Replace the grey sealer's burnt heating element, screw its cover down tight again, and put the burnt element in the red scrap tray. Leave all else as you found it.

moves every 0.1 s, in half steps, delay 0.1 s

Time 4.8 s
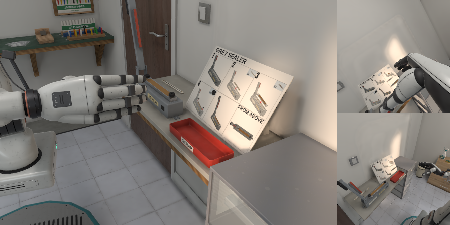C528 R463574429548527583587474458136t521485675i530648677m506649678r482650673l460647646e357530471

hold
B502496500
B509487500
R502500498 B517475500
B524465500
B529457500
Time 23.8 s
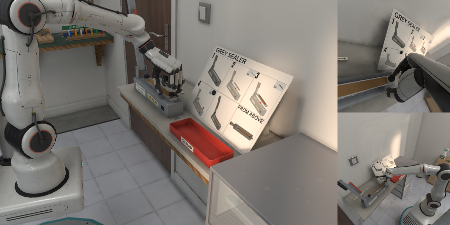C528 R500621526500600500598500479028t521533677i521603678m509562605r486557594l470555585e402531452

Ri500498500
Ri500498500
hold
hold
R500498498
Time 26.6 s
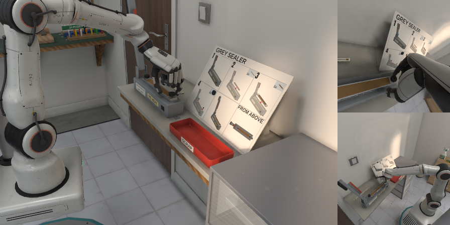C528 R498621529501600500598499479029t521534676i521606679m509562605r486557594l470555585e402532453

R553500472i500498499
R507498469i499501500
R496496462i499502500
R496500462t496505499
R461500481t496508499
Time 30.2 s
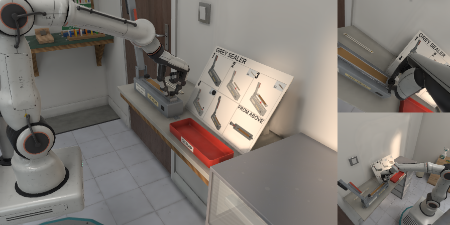C528 R502621526500600499586500552010t521545676i522589677m509563590r486559581l469559573e398530444

R498492498502500500500
hold
hold
hold
hold
R500486498
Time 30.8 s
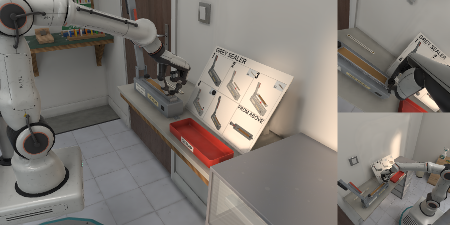C528 R502620526500600500585500553010t521545676i522589677m510564589r486561580l469560572e397530444

R499476496
R497476477
R494488452500504500500
R493504427500506500500
R491522416500506500500
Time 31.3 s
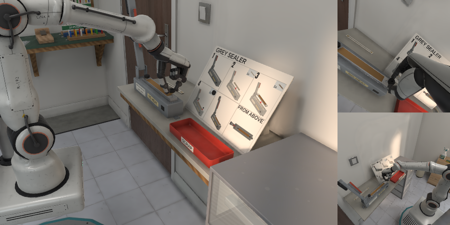C528 R502617521500600500585500552010t521545676i522589677m510564589r486561580l469560572e394530441

R492540423500508500500
R493550435
R497556456498504502500
R499558475
R498556489
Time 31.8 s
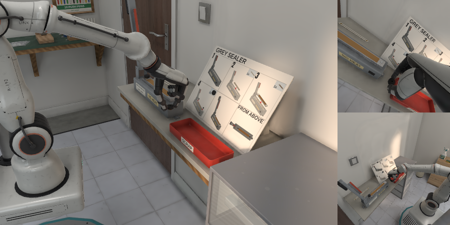C528 R500627503500600501588499548010t521545676i522589677m510564589r486561580l469560572e387531437

R499548496
R500538500
R500532500
R498524498
R498516498t501505499i500495499
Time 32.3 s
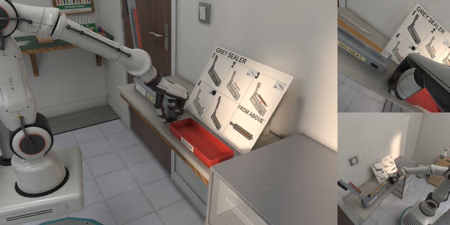C528 R500640502500600500588500548010t521545676i522589677m510564589r486561580l469560572e391530440

Rt500502500i500498500
Rt500499500i500501500
Rt500499500
Rt500498500i500502500
Rt500498500i500502500
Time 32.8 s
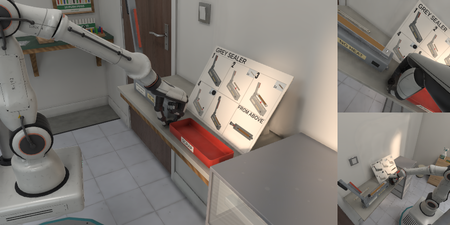C528 R500642502500600500588500548013t522543676i522591677m510564589r486561580l469560572e392530440

Rt500493500i500506500m500499502r500499502l500499502
Rt500492500i500506500m500500503r500498506
Ri500505500m500498510r500498505l501497507
Rt500497501i500503501m499498511r500498509l502496506
Rt500498501m499499510r500499507l501498507
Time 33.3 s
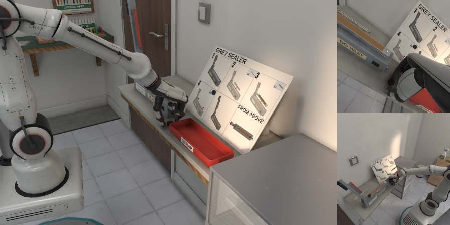C528 R500642502500600500588500548024t521535676i522598677m510562594r486559585l469558576e392530440

Rm499501505r500499506l501500505
Rm500501503l501500503
Rr500500502l501500502
hold
Rm500500501l500500501
hold
R500500500i499500500
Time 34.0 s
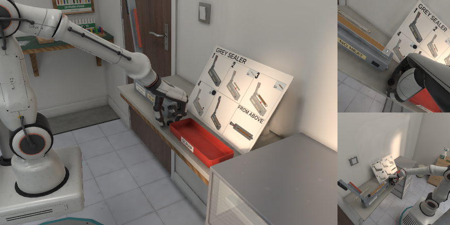C528 R500642502500600500588500548026t521533677i522600678m509561605r486557594l470555584e392530440

hold
hold
hold
R500484500
R500468500
R498444500
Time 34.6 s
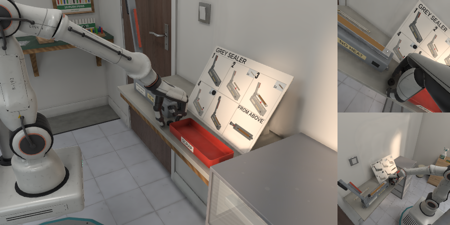C528 R500642502500600500588500547027t521533677i521600678m509561605r486557594l470555584e392530440

R495426503
R481418522500504500500
R466422546500508500500
R448442569500512502500
R441466584500514502500
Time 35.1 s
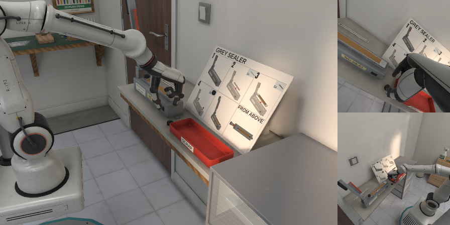C528 R496623507501600500590499545027t521533677i521600678m509561605r486557594l470555584e384531435

R443480592500514502500
R446482597500516502500
R452482598502516502500
R458482599502514502500
R464482601502514502500
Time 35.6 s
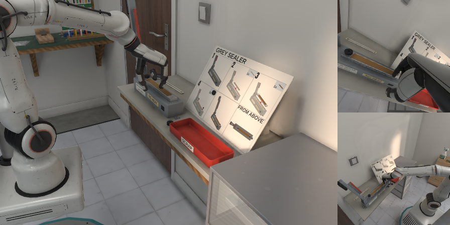C528 R482616532501600500595499530027t521533677i521600678m509561605r486557594l470555584e390530437

R468482602500514502500
R474484603500514502500
R480484604502516502500
R486484603502516502500
R491486598502514500500
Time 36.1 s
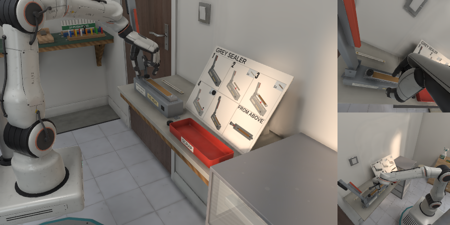C528 R475611560501600500599500515027t521533677i521600678m509561605r486557594l470555584e400532458

R495502583502510500500
R496520558502506500500
R500528529
R498526508
R499514496
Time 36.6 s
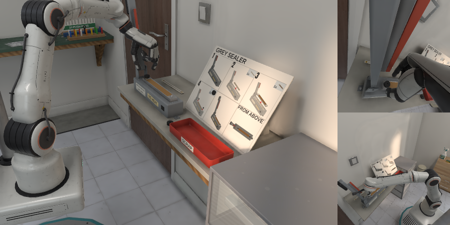C528 R473613580500600499600500505027t521533677i521600678m509561605r486557594l470555584e406539477

hold
R501498496
hold
hold
hold
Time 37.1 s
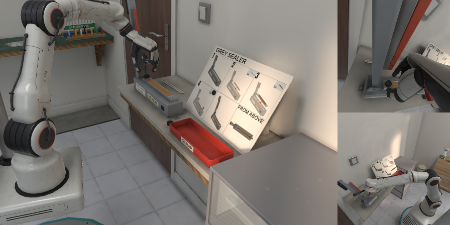C528 R473615580500600500600500506027t521533677i521600678m509561605r486557594l470555584e406539476

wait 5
R501504496
R501514496
R500520498
R500522498
R498518498
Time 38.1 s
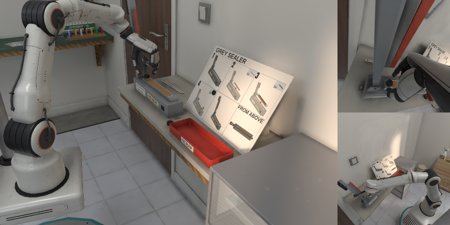C528 R474619580500600500600500506027t521533677i521600678m509561605r486557594l470555584e406539477

R498512498
R500504498500500500500
R500500498
hold
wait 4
R482496496
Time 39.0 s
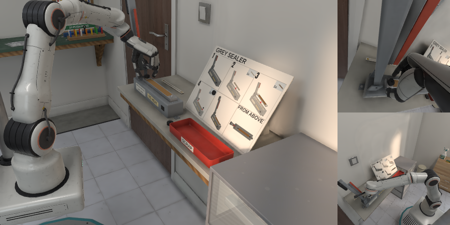C528 R474621580500600500600500506027t521533677i521600678m509561605r486557594l470555584e406539477

R469496500
R471496512
R481500522i500498499
R477500522i501495499
R470500514i501493499
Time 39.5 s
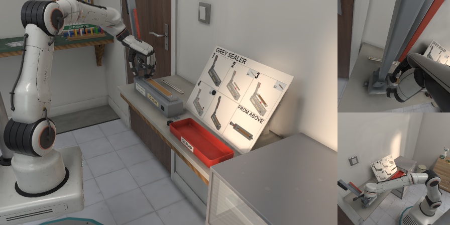C528 R469621582501600500600499506029t521533677i521605679m509562605r486557594l470555584e405540478

R467498499i501492499
R466500485i500491499
R474500470
R486500462i498496499
R501500459
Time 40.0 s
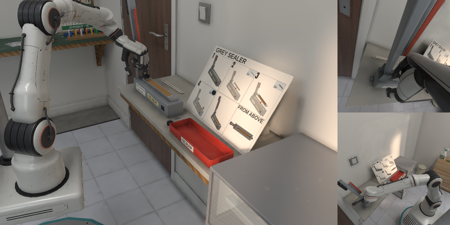C528 R461621582501600501600499507024t521533677i523596678m509562605r486557594l470555584e402538476

R511498466i499501500
R524498474i499503501
R532498484i499505501
R533498499i499506501
R528498512i500508501
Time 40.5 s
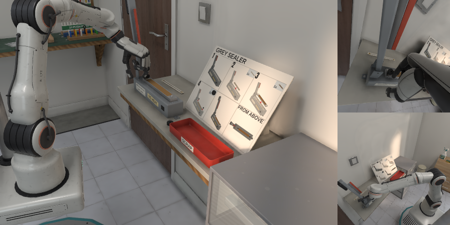C528 R465621574500600500600500506023t521533677i521594677m509561605r486557594l470555584e402536471

R520500523i500508501
R509500533
R498502536i501501500
R487500534i501498500
R478498524i501496500
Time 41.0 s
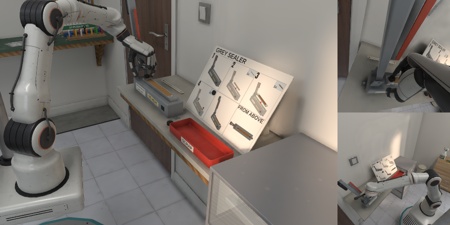C528 R469621581500600500600500505029t521533677i521606679m509562605r486557594l470555584e405539477

R473498513i500494500
R467498499i500493499
R466498487i500491499
R473500472i500490498
R484500460
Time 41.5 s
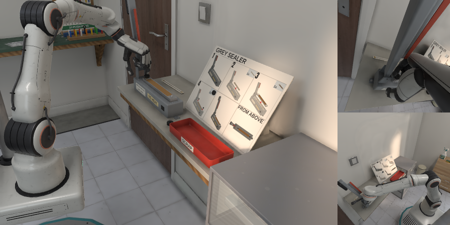C528 R462621584501600500600499507028t521533677i523602679m509562605r486557594l470555584e403539478

R499498457i498498499
R512496464i498501500
R524500474i499503501
R532500484i499504501
R531498498i499505501
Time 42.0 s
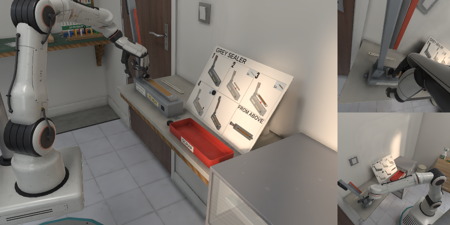C528 R463621575500600500600500506024t521533677i521594677m509561605r486557594l470555585e402536471

R528498512i499507501
R519498525i500507501
R511500535i500505501
R498500536
R487500534i501498500
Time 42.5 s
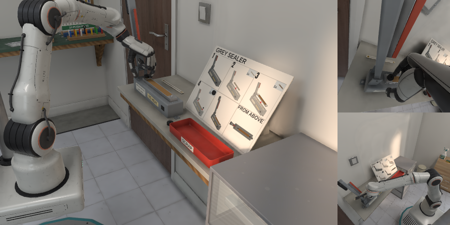C528 R470621579500600500600500505028t521533677i520604678m509562605r486557594l470555584e404538476

R476498526i501496500
R470498514i501494499
R467498499i501493499
R466498485i500492499
R473498472i499492499
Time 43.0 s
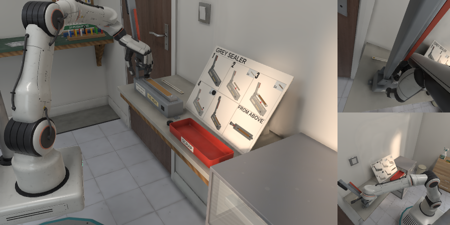C528 R464621585500600500600500506029t521533677i522604679m509562605r486557594l470555584e404540479

R484498462
R499498457
R512498464i499502500
R524500474i499503500
R532498484i499505500
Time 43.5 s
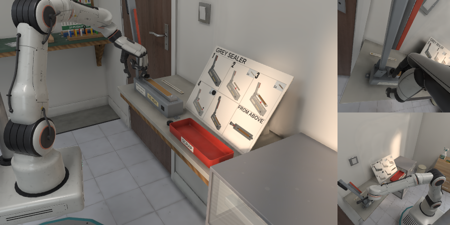C528 R461621576500600501600500506024t521533677i522594677m509561605r486557594l470555584e401536471

R533498499i499506501
R528498512i499508501
R519500525i499508502
R509500535i500506501
R496500536
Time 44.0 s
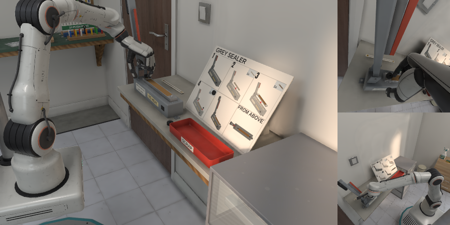C528 R469621577500600500600500505027t521533677i520602678m509562605r486557594l470555585e404537474

R487500534i501498500
R478498526i501495500
R472498515i501494499
R468498497i500493499
R466498485i500492499
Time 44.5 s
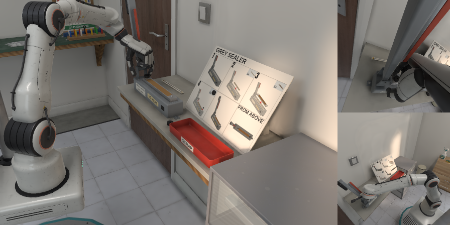C528 R466621585500600500600500506029t521533677i521606679m509562605r486557594l470555585e404540480

R471498471i499492499
R484498462i498493499
R499498455i497497499
R514498462i499501500
R524500474i499502500
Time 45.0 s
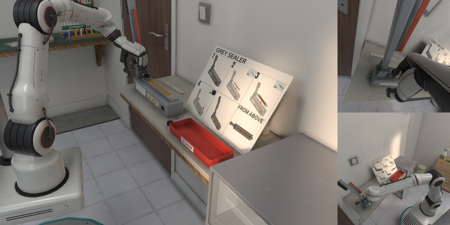C528 R461621578501600501600499506024t521533677i521595677m509561605r486557594l470555585e401537473

R532500484i499504500
R531498498i499505501
R528498512i499507501
R519498525i499507501
R513500534i500505501
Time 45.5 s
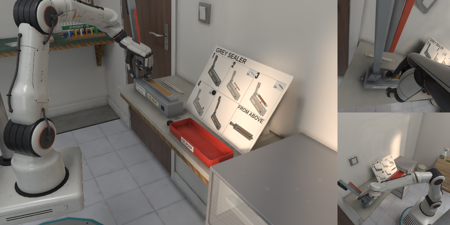C528 R468621575500600500600500505025t521533677i521597678m509562605r486557594l470555585e403537472

R520502523
R527502508i501498500
R521498498i501497500
hold
hold
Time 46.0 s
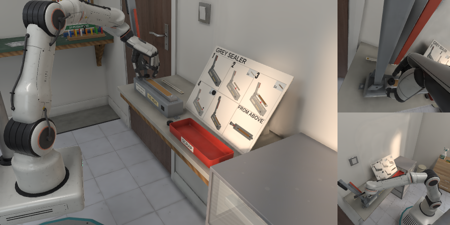C528 R474621580500600500600500506028t521533677i521602678m509561605r486557594l470555585e406539477

hold
hold
hold
hold
R482498498
R467496501
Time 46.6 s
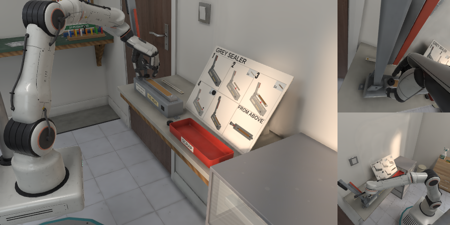C528 R473621580500600500600500506027t521533677i522601679m509561605r486557594l470555585e406539477

R471496512
R481498522i500497499
R477500522i500494499
R473500513i500492499
R468498497i500492499
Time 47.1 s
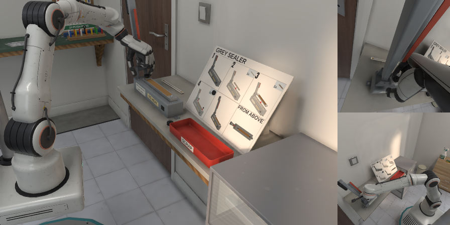C528 R467621584501600500600499506029t521533677i521605679m509562605r486557594l470555585e404540479

R466498485i500491499
R474500470i499491498
R484500460
R500498461
R513498466i499502500
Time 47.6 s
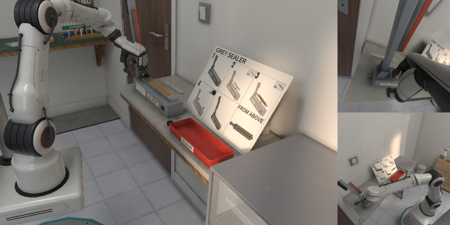C528 R460621579501600501600499506024t521533677i521595677m509561605r486557594l470555585e401537474

R524500474i500504501
R530500484i500505501
R531498498i499507502
R528498512i499509502
R521500525i500508502
